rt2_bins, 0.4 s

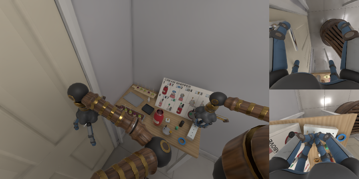R 414 -565 88, 0 0 -100, 0 100 0, 0, tips 0 -9 179, 9 0 179, 0 10 180, -9 0 179. L 471 159 221, 0 0 -100, 0 -100 0, 195, tips 0 110 179, 110 0 179, 0 -110 179, -110 0 179. Base. Camera 116 -21 812, 72 -13 -68, -19 -98 0

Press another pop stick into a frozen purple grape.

0 154 163 168 128 128 130 255 128 134 123 121 128 120 129 121 119 135 128 121 128 128 128 128 128 128 0 128 128 128 128 128 128 128 128 128 128 128 128 128 128 128
